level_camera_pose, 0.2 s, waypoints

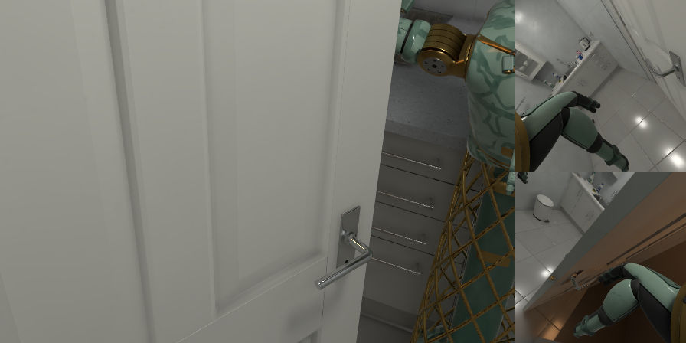R 155 616 1075, 1 100 5, -45 5 -89, 76, tips 13 -5 104, 18 82 105, 3 85 105. L 406 652 877, 0 100 0, 45 0 89, 81, tips 13 10 103, 18 -89 104, 3 -89 105. Camera 1839, 0 60 80, 100 -1 0
R539654519501600505455505411076t500500500i500500500m500500500 L602663469500600500545500589081t500500500i500500500m500500500

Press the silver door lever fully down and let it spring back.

R549661516504599512454512412072t500502500i500499500m500499500
